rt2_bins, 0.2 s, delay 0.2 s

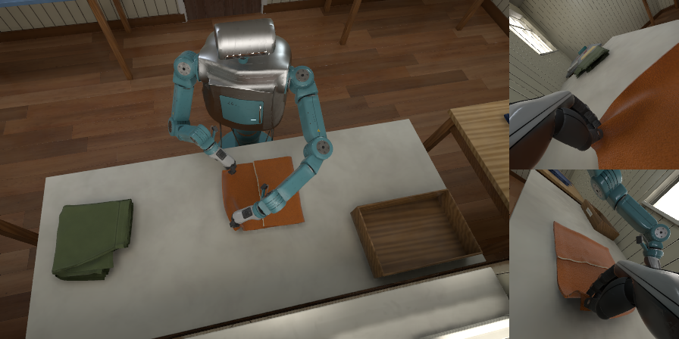R 419 -11 47, 4 9 -100, 43 90 10, 0, tips 16 42 123, 21 58 125, 5 57 124. L 651 82 44, 6 -12 -99, -45 88 -13, 0, tips 15 -42 122, 19 -58 125, 4 -58 124. Base. Camera 982 165 1208, -45 -5 -89, -16 99 3

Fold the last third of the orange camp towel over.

0 126 134 137 128 128 128 255 128 128 128 128 128 128 128 128 128 126 132 138 130 130 126 255 128 128 128 128 128 128 128 128 128 128 128 128
